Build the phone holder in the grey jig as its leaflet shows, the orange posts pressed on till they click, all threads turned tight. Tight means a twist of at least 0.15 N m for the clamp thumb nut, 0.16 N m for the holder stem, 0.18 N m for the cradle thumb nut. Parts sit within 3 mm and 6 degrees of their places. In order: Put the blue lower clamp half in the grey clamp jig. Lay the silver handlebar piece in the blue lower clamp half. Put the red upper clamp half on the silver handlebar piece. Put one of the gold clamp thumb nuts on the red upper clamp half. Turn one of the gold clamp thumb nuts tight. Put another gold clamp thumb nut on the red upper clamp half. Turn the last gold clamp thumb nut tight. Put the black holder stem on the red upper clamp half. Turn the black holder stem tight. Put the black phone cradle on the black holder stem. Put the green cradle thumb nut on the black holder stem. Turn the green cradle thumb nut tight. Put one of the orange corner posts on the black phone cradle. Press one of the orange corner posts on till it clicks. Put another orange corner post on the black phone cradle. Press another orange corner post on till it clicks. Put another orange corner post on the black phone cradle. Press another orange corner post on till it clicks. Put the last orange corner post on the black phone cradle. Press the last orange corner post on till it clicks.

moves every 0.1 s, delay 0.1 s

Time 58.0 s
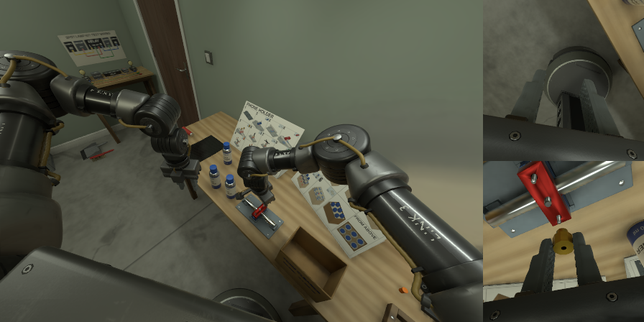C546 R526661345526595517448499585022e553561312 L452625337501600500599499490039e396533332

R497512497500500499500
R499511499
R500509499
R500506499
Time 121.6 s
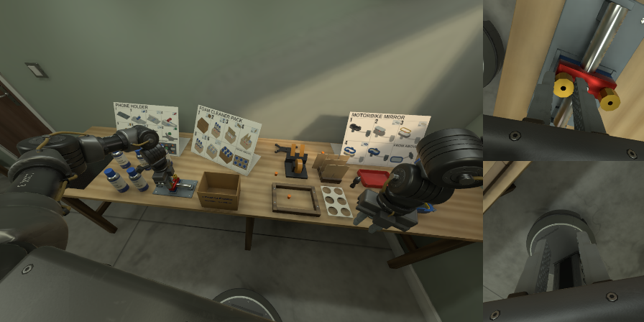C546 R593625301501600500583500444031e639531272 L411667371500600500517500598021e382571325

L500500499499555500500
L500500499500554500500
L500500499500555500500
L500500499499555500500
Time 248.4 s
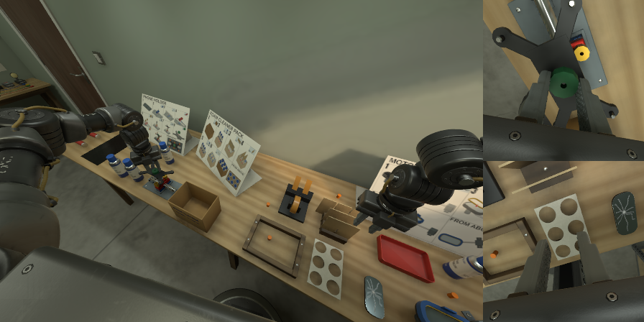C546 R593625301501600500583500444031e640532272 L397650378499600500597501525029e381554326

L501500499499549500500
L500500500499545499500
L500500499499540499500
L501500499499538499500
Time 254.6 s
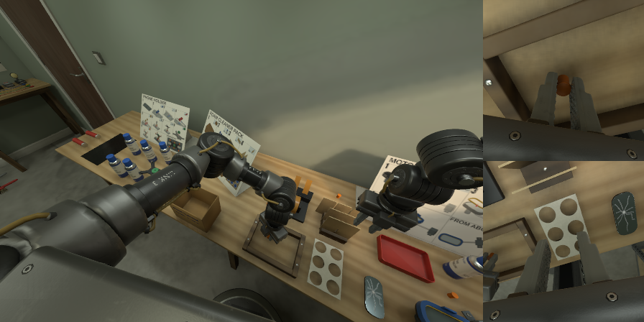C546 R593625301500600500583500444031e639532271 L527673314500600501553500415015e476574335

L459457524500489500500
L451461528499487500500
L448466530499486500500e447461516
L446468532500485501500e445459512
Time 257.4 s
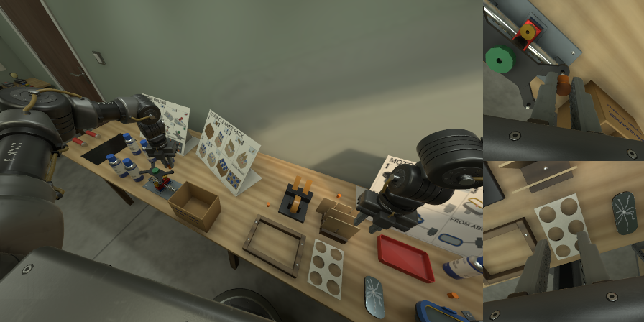C546 R593625301501600500583500444031e640532271 L416643380500600500600500505015e389548331

L500510500
L500510500
L500507500
L500505500
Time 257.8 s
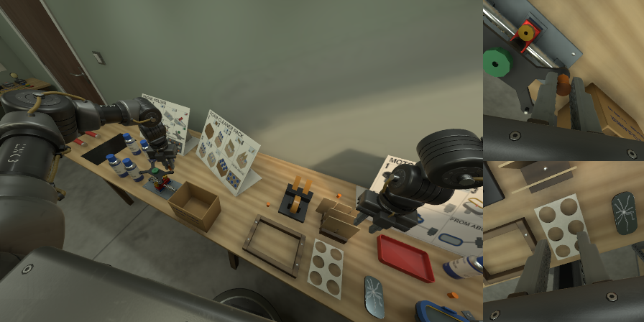C546 R593625301501600500583500444031e640532271 L416646380500600500600500505015e389550331

L500505500
hold
L499504500
hold
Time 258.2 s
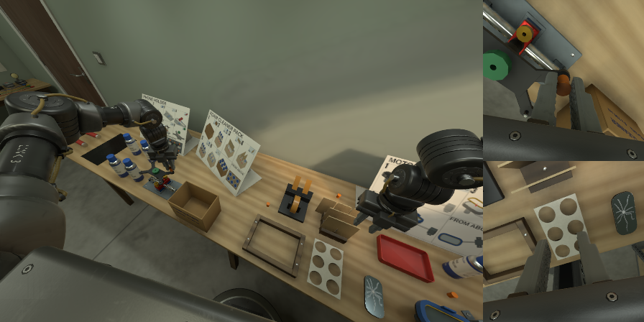C545 R593625301500600500583500444031e639532272 L416647380500600501600500505015e389551332

hold
L498499500
L498495499
L500492499
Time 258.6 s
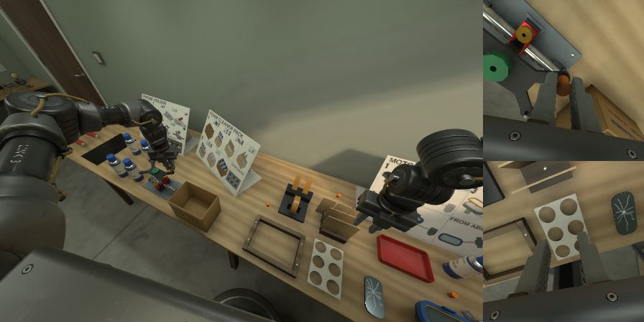C546 R593625301500600500583500444031e639532272 L415647380500600500600500505015e389550331

L500491500499499500500
L500494500
hold
hold
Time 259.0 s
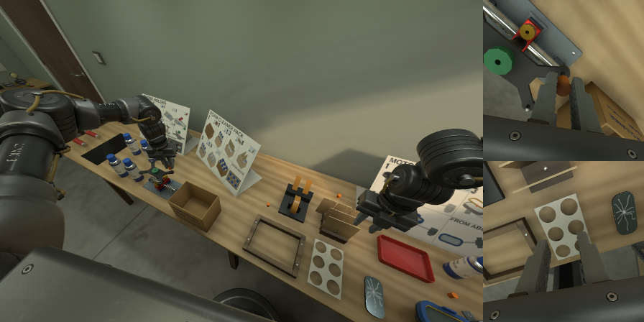C546 R593625301500600500583500444031e639532272 L415644380500600500600500506015e389549331

L500500500
hold
L500503500503500500500
L500505501505500500500
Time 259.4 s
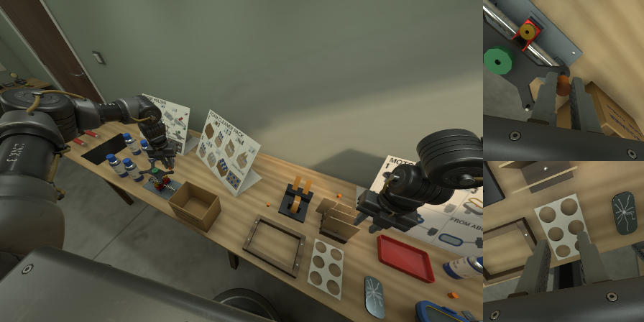C546 R593625301501600500583500444031e640532271 L416644380500600500600500505015e388549331

L500506501
L500506501
L500506500
L500505500
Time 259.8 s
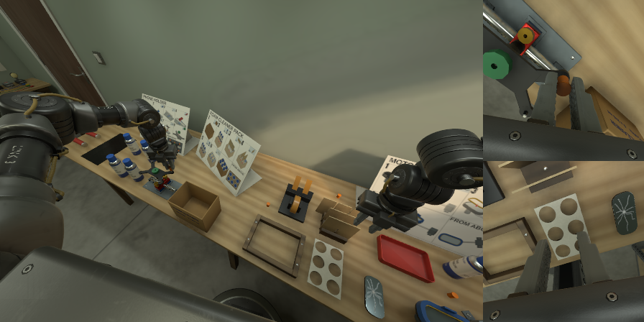C546 R593625301501600500583500444031e640532272 L416647380500600504600500506015e388551330

L500504500
hold
hold
hold
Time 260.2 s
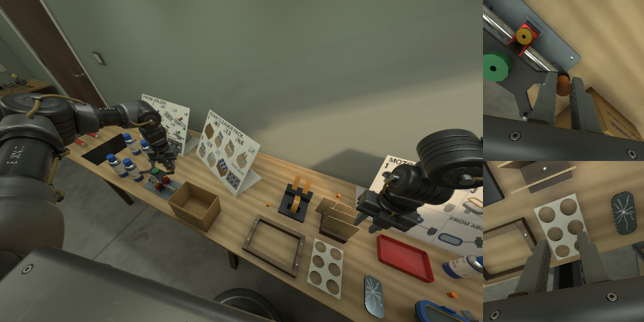C545 R593625301500600500583500444031e639532272 L416647380500600504600500506015e387551331

L498499500
L498495500
L499492500501500500500
L500491500
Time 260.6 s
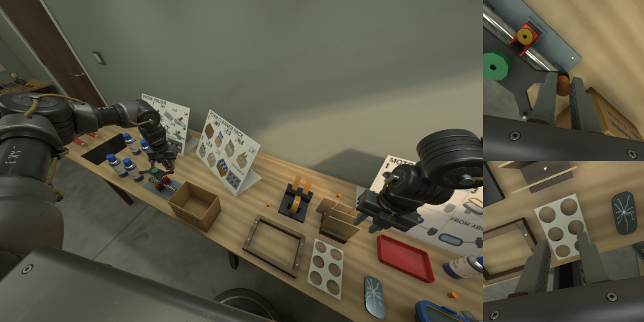C546 R593625301501600500583500444031e640532271 L415646380500600504600500505015e387550330

L500494499
hold
L500500500
hold
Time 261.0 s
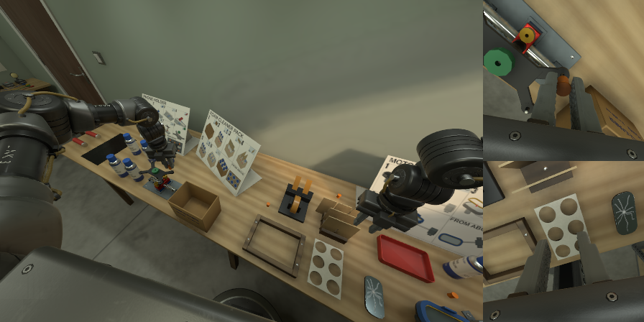C546 R593625301500600500583500444031e640532272 L415644380500600505600500506015e386549330

hold
L500502500501500500500
L501505501503500500500
L500507501
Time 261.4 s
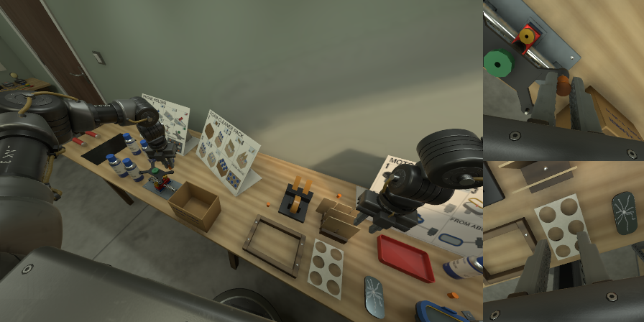C546 R593625301500600500583500444031e640532271 L415645380500600506600500506015e386550329

L499506500
L500505500
L500505500
L500504500
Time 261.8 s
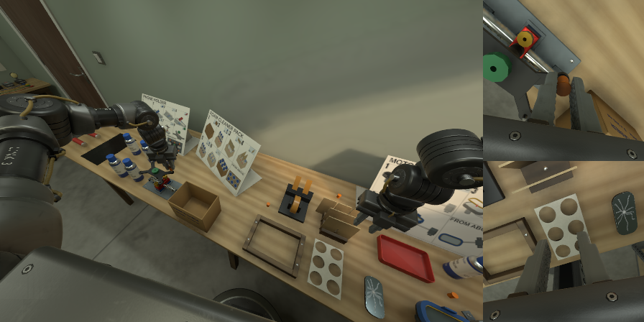C546 R593625301501600500583500444031e640532272 L416647380500600507600499506015e386551329

hold
hold
hold
L498499500
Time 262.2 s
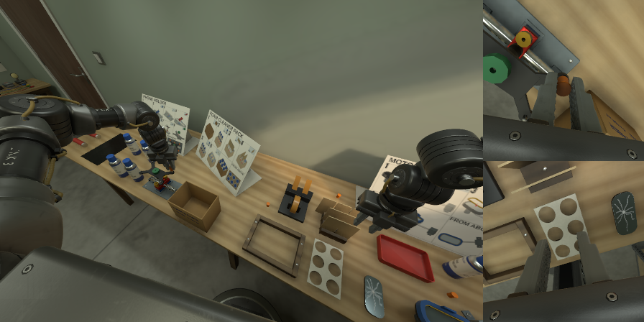C546 R593625301500600500583500444031e639532272 L416647381500600507600499505015e386551330

L498495500
L499492500
L500491499500500501500
L501493499
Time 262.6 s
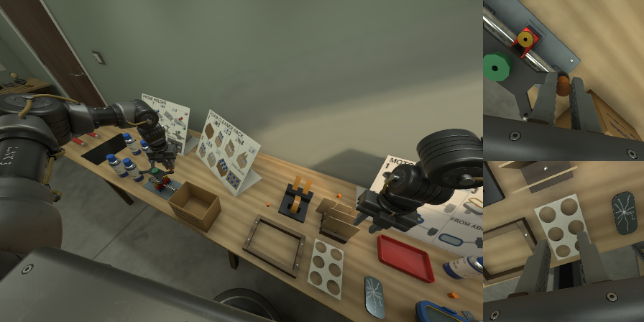C546 R593625301501600500583500444031e640532271 L415645380500600507600500506015e385550329

L501497500
hold
hold
L499504499502500499500
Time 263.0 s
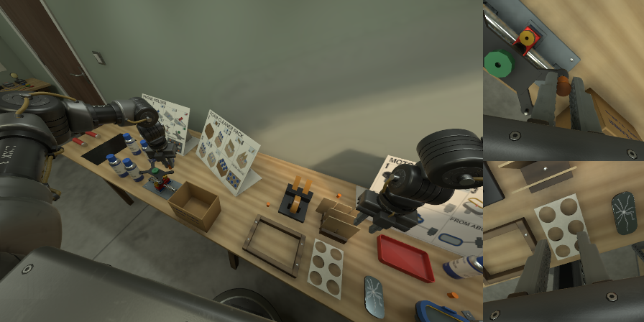C546 R593625301500600500583500444031e640532271 L415644380499600507600501506015e386549329

L500506498503500499500
L500506499
L500506500501500500500
L500506500
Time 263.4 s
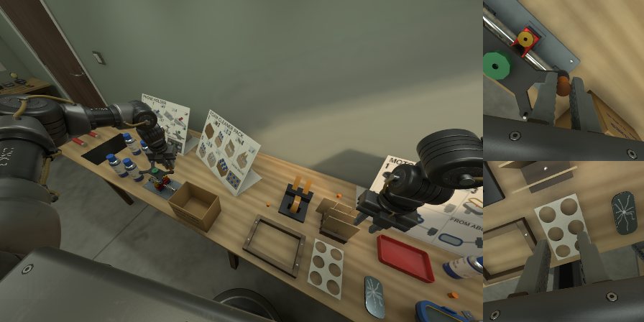C546 R593625301501600500583500444031e640532272 L415646380500599510600499506015e384551328

L500505500
hold
hold
hold
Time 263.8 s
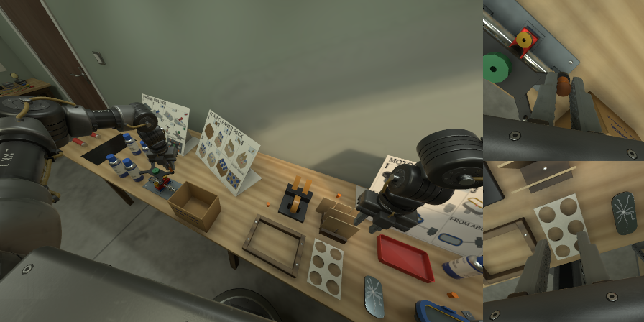C545 R593625301500600500583500444031e639532272 L415647380500599510600499505015e384551328

L499499500
L499495500
L499492500
L500491500501500500500
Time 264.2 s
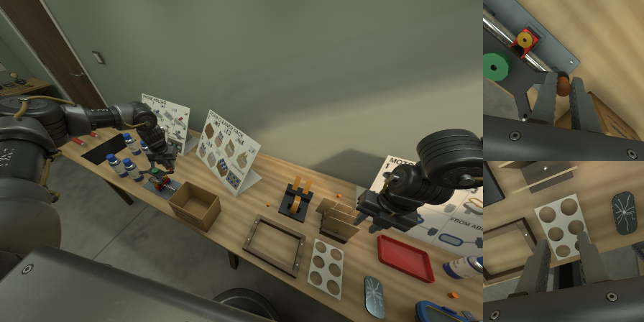C546 R593625301501600500583500444031e640532271 L415645380500599510600500505015e384550327

L500494500
L500497500
hold
hold
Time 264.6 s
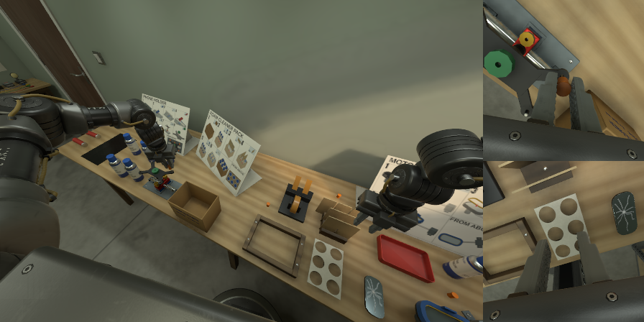C546 R593625301500600500583500444031e640532272 L415644380500599511600500505015e383550327

L500502500502500501500
L500504499503500501500
L500505499
L500504500501500500500
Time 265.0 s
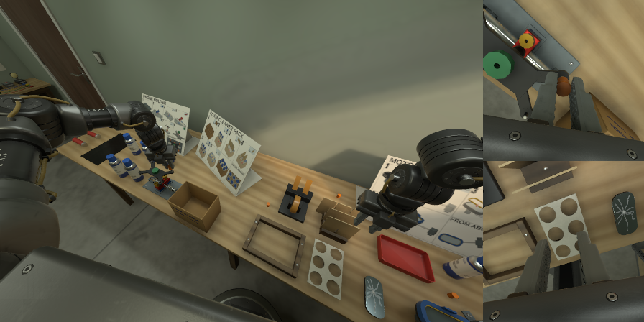C546 R593625301500600500583500444031e640532272 L415645380499599514600500506015e382550327

L500502500
hold
L500500500
hold
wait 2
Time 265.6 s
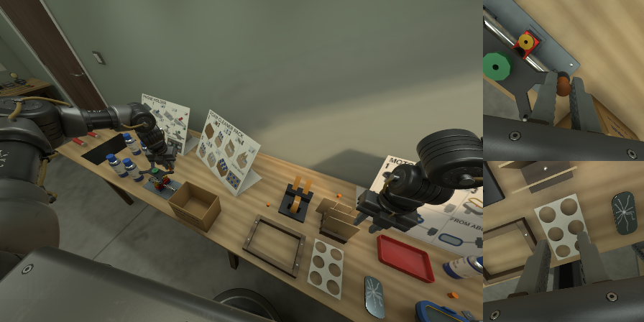C546 R593625301501600500583500444031e640532271 L415646380499599514600500506015e382551327

hold
L500501499
L500502499
L500502500
L500502500
L500502500
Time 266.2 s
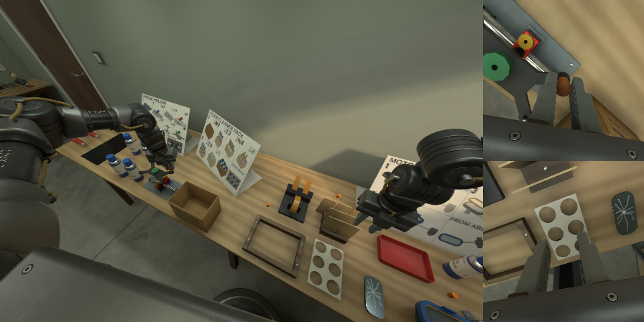C546 R593625301501600500583500444031e640532272 L415647380499599514600500506015e382551327

hold
hold
L500504500
L499508500
L497510499e502500501
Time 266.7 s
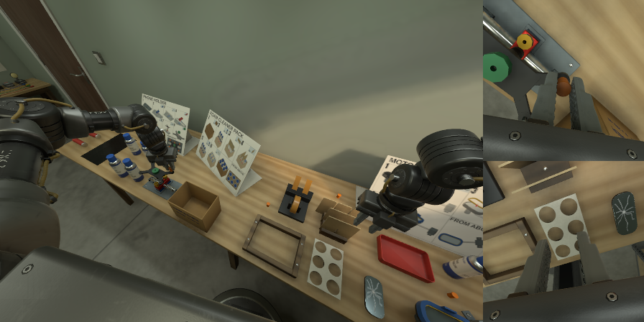C546 R593625301500600500583500444031e639532272 L415648380499599514600500506015e382552327

L498507500
L497507500
hold
L496507500
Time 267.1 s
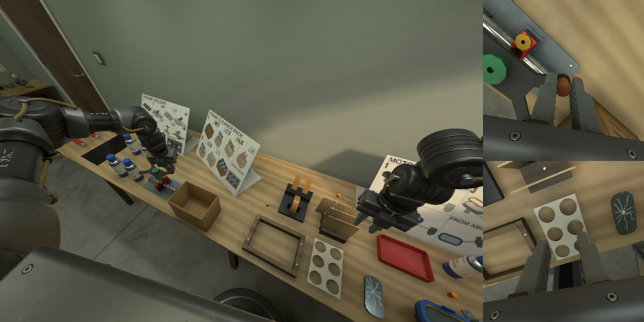C545 R593625301500600500583500444031e639532272 L415649381499599515600500505015e382551328

hold
L497503500
L498498500500500501500
L499497500
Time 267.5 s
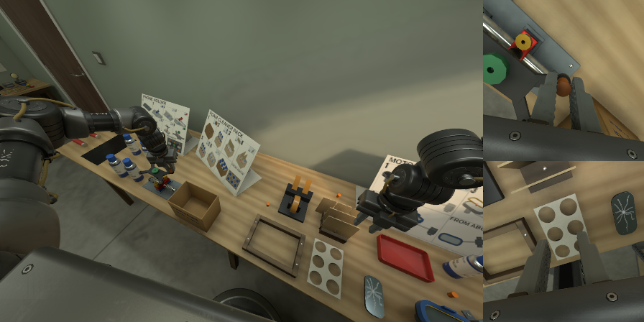C546 R593625301500600500583500444031e639532272 L415648380499599515600500505015e382551327

L500496500
L500496500
hold
hold
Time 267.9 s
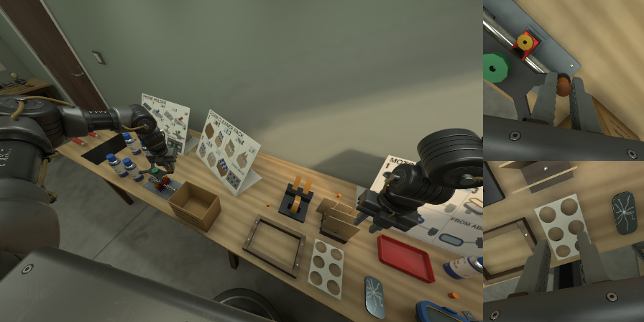C546 R593625301500600500583500444031e639532271 L415647380499599515600500505015e383550327

hold
L500502500
L500503500500500500513
hold
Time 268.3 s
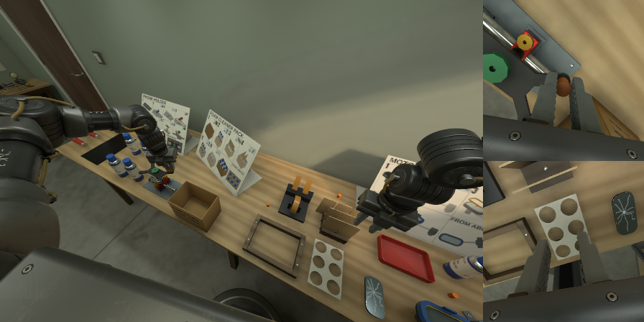C546 R593625301501600500583500444031e640532271 L415648380499599515600500505015e383551327

hold
hold
L500499499
L500493499
L500487500499500500500
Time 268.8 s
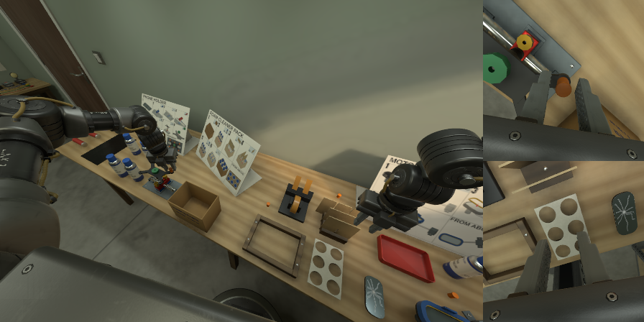C546 R593625301501600500583500444031e640532271 L415648380499599515600501505028e382550327

L501489499492500499500
L501494497486500499500
L501497499489500499500
hold
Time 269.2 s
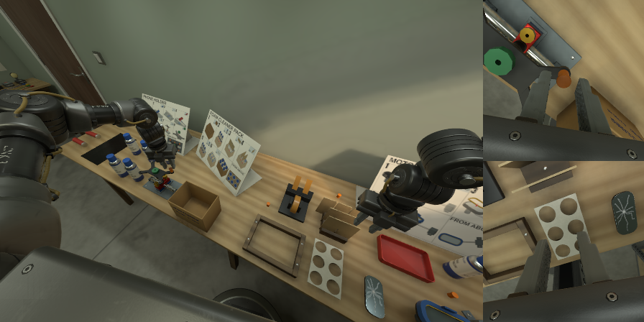C546 R593625301501600500583500444031e640532272 L416643379500600502600500505028e388548331

hold
L499500498500500500472
hold
hold
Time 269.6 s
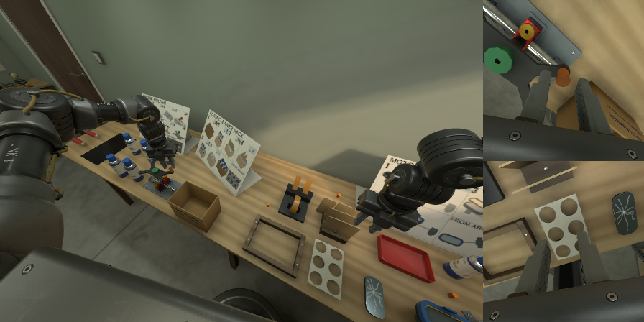C546 R593625301501600500583500444031e640532272 L416643379500600500600500505028e388549331

hold
hold
hold
hold
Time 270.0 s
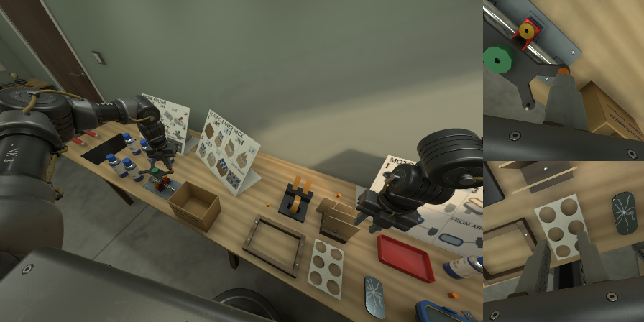C546 R593625301500600500583500444031e639532271 L415644379500600500600500505000e388549330

L500503500
L500506500
L499508500
L498508500
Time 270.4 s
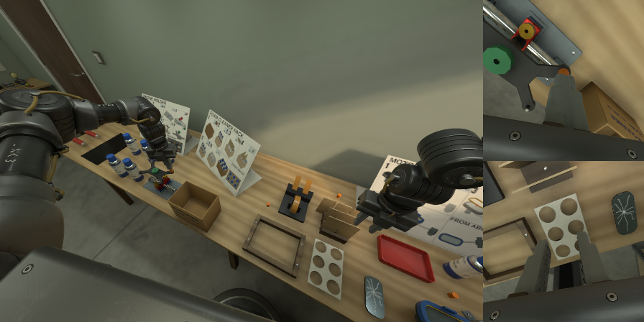C546 R593625301500600500583500444031e640532271 L415645379500600500600500505000e388550331

L497508500
L496508500
L495508501
L495507501
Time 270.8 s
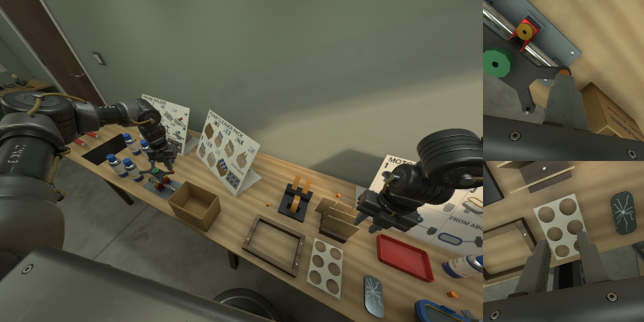C545 R593625301500600500583500444031e639532272 L415646380501600501600499505000e388550332

L497502501
L498497500
L499495500
L500495500500500501529
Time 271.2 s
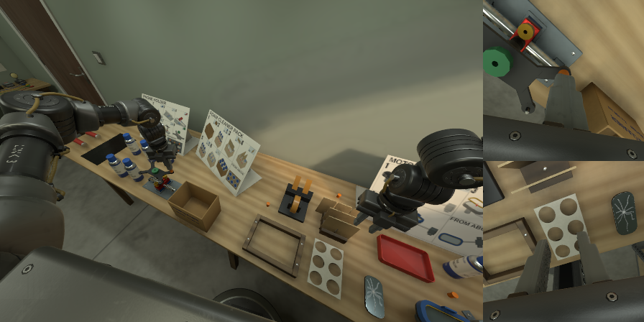C546 R593625301501600500583500444031e640532271 L415645379500600500600500505000e388549330

hold
hold
hold
hold
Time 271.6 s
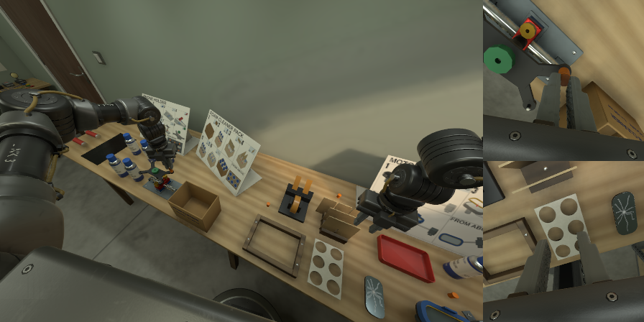C546 R593625301500600500583500444031e639532272 L415644379500600500600500505023e388549331

L500500500
L500501500
L501506500
L501512500
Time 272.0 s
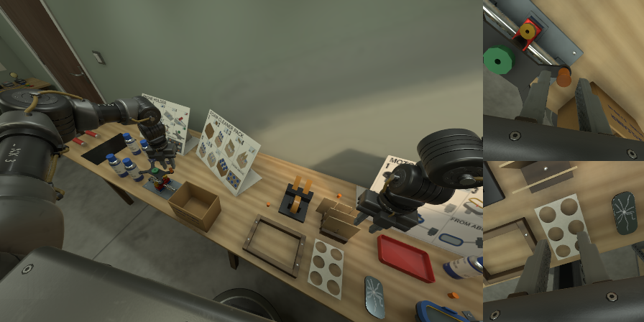C546 R593625301501600500583500444031e640532271 L415645379500600500600500505029e389550331

L500510500
L499505500
hold
L500500500
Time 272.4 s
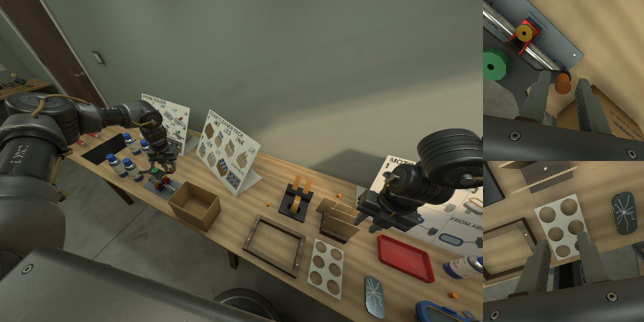C546 R593625301501600500583500444031e640532271 L415648379500600500600500505029e389551331

L501500500500500500471
hold
L500500500
hold
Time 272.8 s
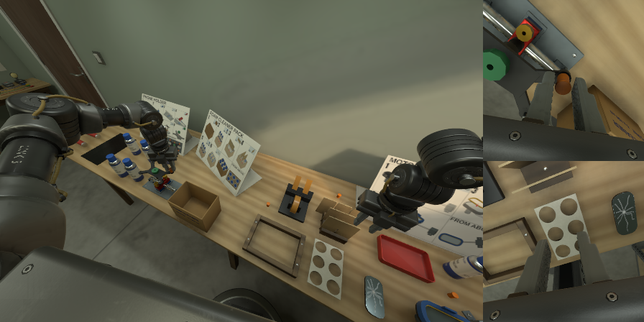C546 R593625301500600500583500444031e639532271 L415648379500600500600500505016e389551331

hold
L500498500
L500497500
hold
hold
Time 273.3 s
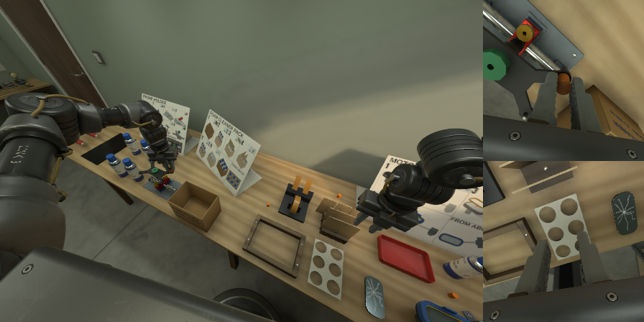C546 R593625301501600500583500444031e640532271 L415648379500600500600500505015e389551331

hold
L500500499
L500502499500500500512
hold
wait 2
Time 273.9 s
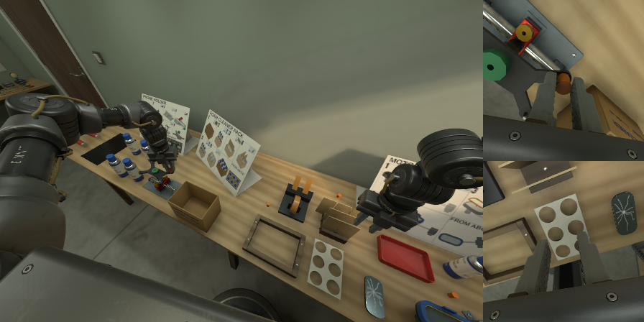C546 R593625301500600500583500444031e639532272 L415648379500600500600500505027e389552331

L500499500
L500491500
L501482499
L505480495
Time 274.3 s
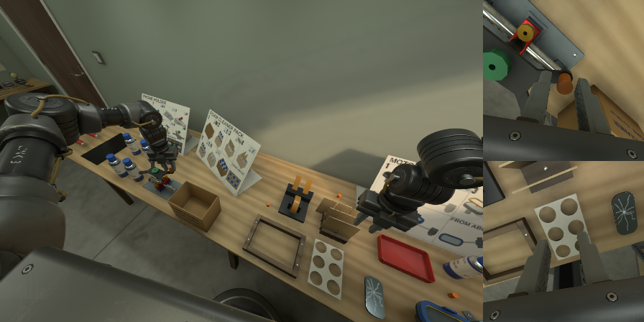C546 R593625301501600500583500444031e640532271 L415646379500600500600500505027e388550330

L510482488500500500508
L519487477
L528491468
L536496459e497495498
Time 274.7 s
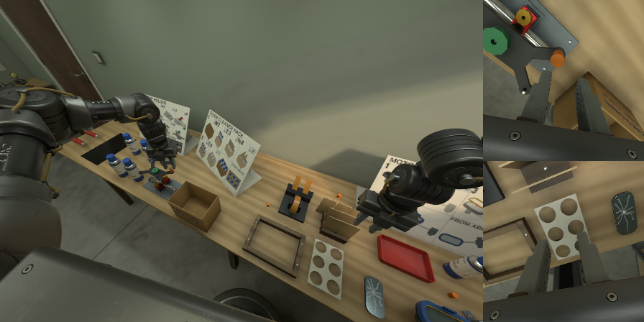C546 R593625301501600500583500444031e640532271 L422639372500600500600500505035e385547328

L541499453e503497502
L542502452e509500506
L542504452
L538505456
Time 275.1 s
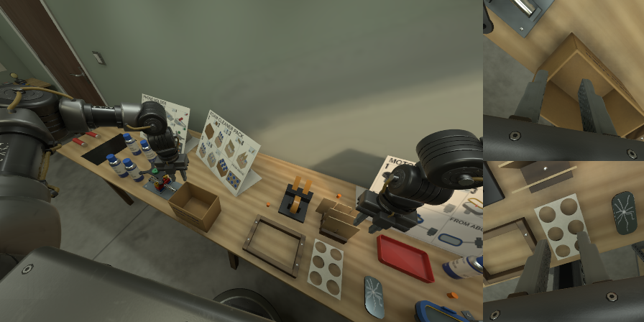C546 R593625301501600500583500444031e640532272 L439639352500600501600500505035e389546331

L533506462
L524506473
L515505483
L506503492
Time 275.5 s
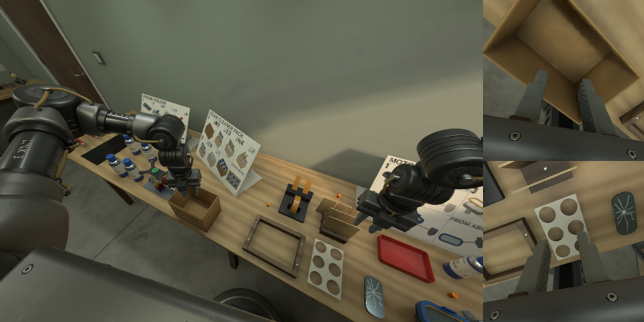C546 R593625301500600500583500444031e639532271 L451642338500600500600500505035e396549335

hold
hold
L500500500
hold
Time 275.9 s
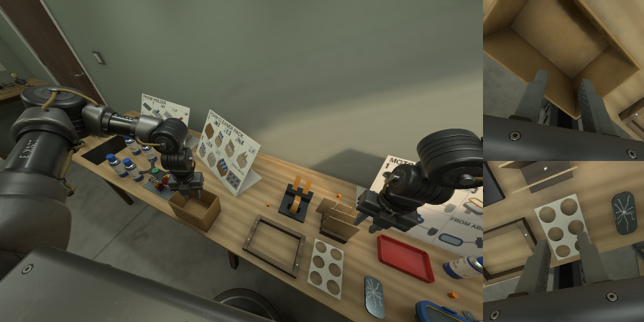C546 R593625301501600500583500444031e640532271 L452642337500600500600500505035e397549335

B500500495
B501500487
B502500477
B502500468
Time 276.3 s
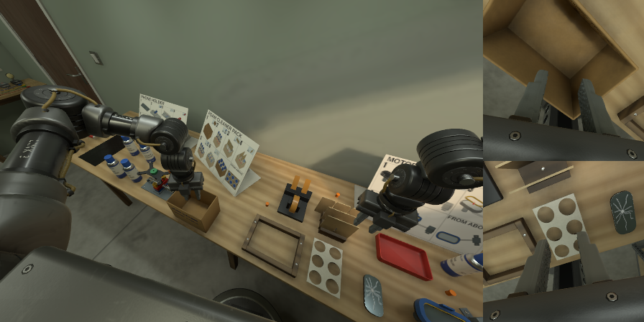C546 R593625301501600500583500444031e641532270 L452642337500600500600500505035e398549337

R502500499 L502500500 B502500459
L502500500 B503500450
R501500499 B504500443
B504500437
